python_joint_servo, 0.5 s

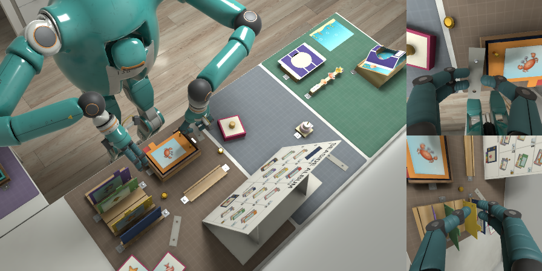R joints 60 76 -42 135 57 -75 70, 467 -208 998, 60 15 -79, 80 1 61, 12, tips 0 -15 145, 12 14 147, -12 14 147. L joints 88 40 -76 100 -95 84 -21, 433 48 885, -1 0 -100, -15 -99 1, 17, tips 0 19 130, 12 -15 131, -12 -15 131. Torso joints 473. Base. Camera 916 -420 2016, -34 36 -87, 65 76 6
right.servo_j([1.049, 1.320, -0.736, 2.353, 1.000, -1.317, 1.227])
right.gripper.move(0.012)
right.move_thumb(0.000, -0.015, 0.145)
right.move_index(0.012, 0.014, 0.147)
right.move_middle(-0.012, 0.014, 0.147)
left.servo_j([1.535, 0.699, -1.320, 1.743, -1.665, 1.475, -0.363])
left.gripper.move(0.017)
left.move_thumb(0.000, 0.019, 0.130)
left.move_index(0.012, -0.015, 0.131)
left.move_middle(-0.012, -0.015, 0.131)
torso.move(0.473)
base.move(0.000, 0.000, 0.000)

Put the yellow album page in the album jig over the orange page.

right.servo_j([1.049, 1.321, -0.735, 2.353, 1.000, -1.316, 1.227])
left.servo_j([1.569, 0.580, -1.314, 1.670, -1.671, 1.486, -0.168])
left.gripper.move(0.003)
left.move_thumb(0.000, 0.011, 0.126)
left.move_index(0.012, -0.010, 0.129)
left.move_middle(-0.012, -0.010, 0.129)
